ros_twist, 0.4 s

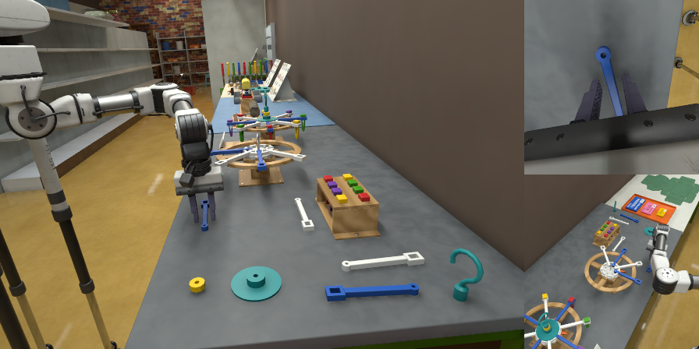R 694 -107 15, 0 1 -100, -98 -19 -1, 30. Base. Camera 896 -827 402, -7 93 -36, 100 5 -6

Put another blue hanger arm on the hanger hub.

twist: {linear: {x: 0.000, y: 0.000, z: 0.000}, angular: {x: 0.00, y: 0.00, z: 0.00}}
gripper: {position: 0.000}
cmd_vel: {linear: {x: 0.000, y: 0.000}, angular: {z: 0.000}}
